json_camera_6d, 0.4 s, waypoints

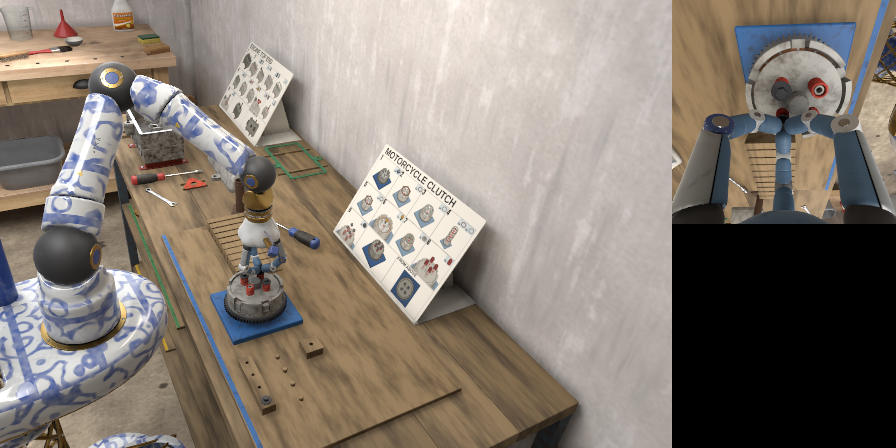R -177 107 1265, -7 83 55, -100 -9 1, 5, tips 0 -12 133, 9 5 133, -9 4 133. Base. Camera 919, 7 -83 -56
{"arm": {"position": [-0.177, 0.107, 1.265], "rotation": [-0.061, 0.551, -0.832, -0.996, -0.090, 0.014], "gripper": 0.005, "thumb": [0.000, -0.012, 0.133], "index": [0.009, 0.005, 0.133], "middle": [-0.009, 0.004, 0.133]}, "base": [0.000, 0.000, 0.000]}

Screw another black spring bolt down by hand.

{"arm": {"position": [-0.177, 0.107, 1.265], "rotation": [-0.056, 0.551, -0.833, -0.996, -0.089, 0.008], "gripper": 0.024, "thumb": [0.000, -0.024, 0.132], "index": [0.018, 0.011, 0.133], "middle": [-0.018, 0.011, 0.133]}, "base": [0.001, 0.000, 0.000]}
